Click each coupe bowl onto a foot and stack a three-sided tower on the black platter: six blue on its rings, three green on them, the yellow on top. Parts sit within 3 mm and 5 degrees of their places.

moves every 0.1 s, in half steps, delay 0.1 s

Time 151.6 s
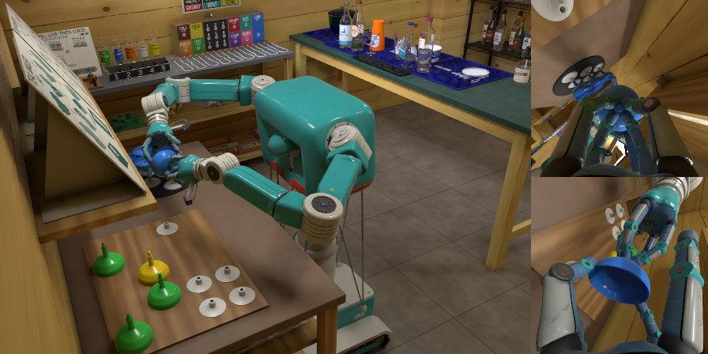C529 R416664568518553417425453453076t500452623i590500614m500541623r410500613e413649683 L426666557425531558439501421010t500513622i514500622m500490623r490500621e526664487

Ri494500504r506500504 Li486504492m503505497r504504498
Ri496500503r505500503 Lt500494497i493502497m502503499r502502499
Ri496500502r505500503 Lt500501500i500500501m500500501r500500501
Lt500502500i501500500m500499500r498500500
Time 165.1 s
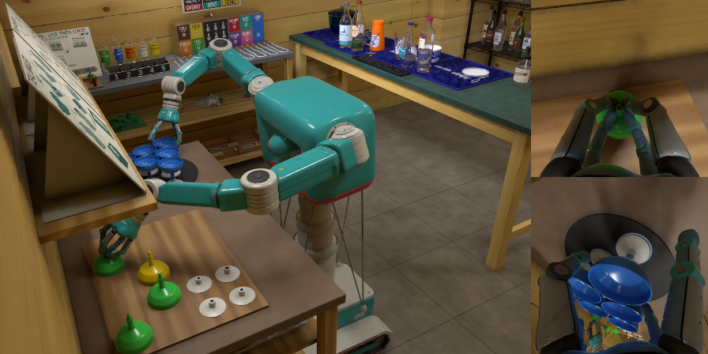C529 R395694667478589460588500453101t500443623i592500612m500557623r410500613e448634746 L382702515433571479431450553013t500512623i512500623m500485624r485500624e490660514

Ri503500497r496500497
Rr497500498
hold
Rr499500499 L500498500
R500492500 L502488501
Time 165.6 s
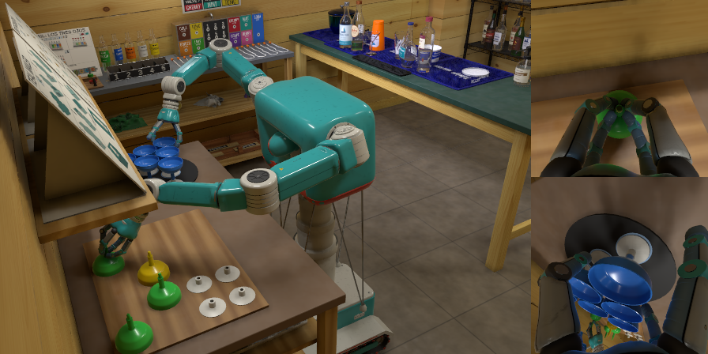C529 R395694667478589460588500453100t500444623i596500608m500557623r404500609e448634746 L382702515433571479431450553013t500512622i512500623m500485624r485500624e490660514

R501484502 L505476504
R506466508 L516458509
R511448512500504500500 L529444515504502501500t500496498i493500497m500510495r511500495
R516438501501514498500 L543440525513502498500
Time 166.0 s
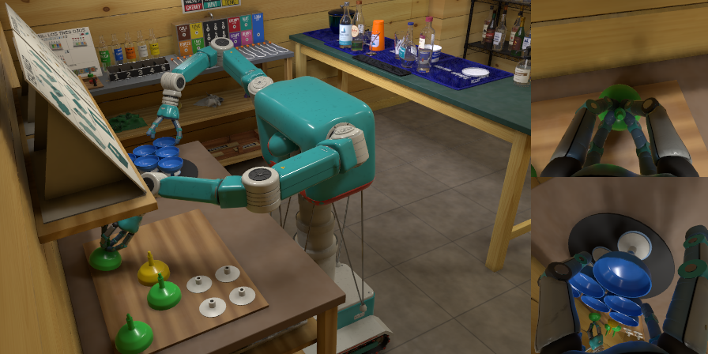C529 R395689668478589460588500452100t500444623i596500608m500557623r404500609e450633747 L384696516433571479431450553010t500511622i510500622m500487623r486500623e491658512

R520438483498526493500 L552448534523500494500
R522450454496542486500 L553458539539500489500i492500496
R522464425495556482500e440498457 L550466542555500485500t500495498i490500495m500512494r513500494
R522472406492562477500 L546470543565496484500t500494497i489500494m500513493r514500493
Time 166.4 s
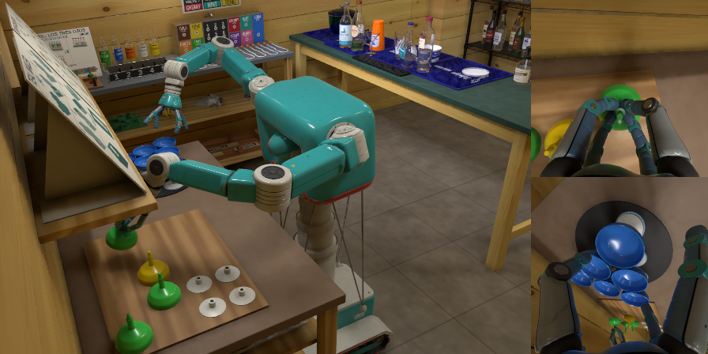C529 R400678661475590464573492432100t500444623i596500608m500557623r404500608e449632745 L396685524437578497428444541010t500511622i510500622m500487623r486500623e498653504

R519476399490562472500 L542472542569492485500t500493497
R520478397487562467500 L541472544571490486500
R520478397484562462500 L541472544570486488500r514500492
R520478397481558459500e448494414 L541472544570482488500
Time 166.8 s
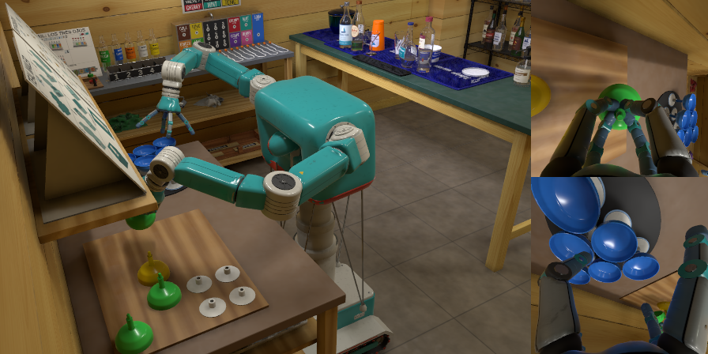C529 R404673639480592467530474408100t500444623i596500608m500557623r404500608e431632729 L405680534445576534420440505010t500510622i510500622m500487623r486500623e503656500

R519478399480552456500e461494422 L541472544568478489500e539530474
R519478399476548455500 L543472544566474488500
R521478402472544454500 L543474544564470490500
R521478402467540450500 L543472546562468489500
